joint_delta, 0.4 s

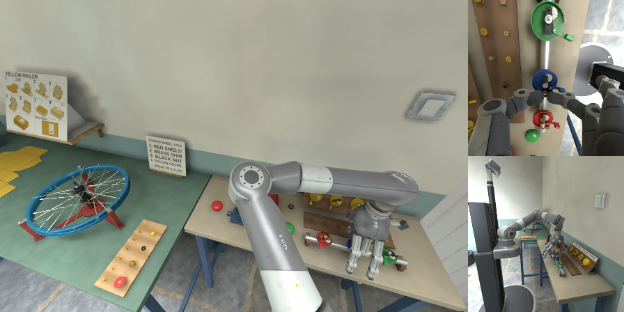R joints -41 70 -96 122 35 103 70, 443 -170 74, -4 0 -100, -100 6 5, 5, tips 0 -16 158, 30 101 173, 0 12 160, -30 101 173. Torso joints 653. Base. Camera 24 176 735, 76 17 -62, 22 -98 0

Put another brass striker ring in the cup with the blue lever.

R501510510504516494500495t500503498i500500500m500496498r500501500 B500500500
